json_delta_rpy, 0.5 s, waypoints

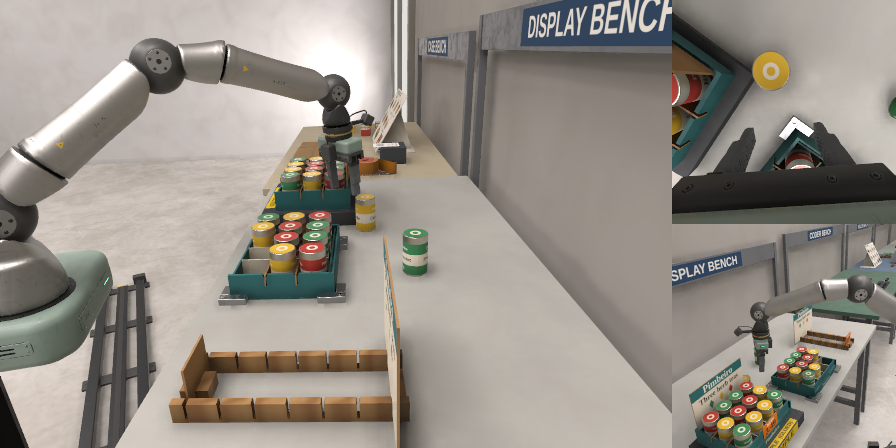R 695 187 135, 8 4 -100, 45 -89 0, 70. Base. Camera 467 -835 449, 18 91 -36, 98 -21 -5

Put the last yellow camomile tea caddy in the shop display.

{"arm": {"position": {"x": 61.2, "y": 42.8, "z": -11.4}, "rotation": {"roll": 1.3, "pitch": -2.5, "yaw": -1.7}}}
